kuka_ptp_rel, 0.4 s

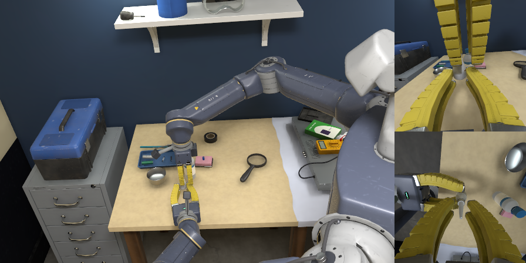R joints 83 35 -101 90 -123 90 -4, 628 -204 143, 0 0 -100, 57 -82 0, 26. L joints 57 9 -107 73 -65 -42 -26, 642 -198 96, 60 -80 0, -80 -60 0, 23. Camera 32 597 1054, 45 -68 -58, -86 -50 -8

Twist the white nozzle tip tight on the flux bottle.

R: PTP_REL {A1 0.61, A2 -0.03, A3 -1.04, A4 -0.18, A5 0.90, A6 -0.99, A7 -7.31}
R: GRIP(25.5)
L: GRIP(1.2)
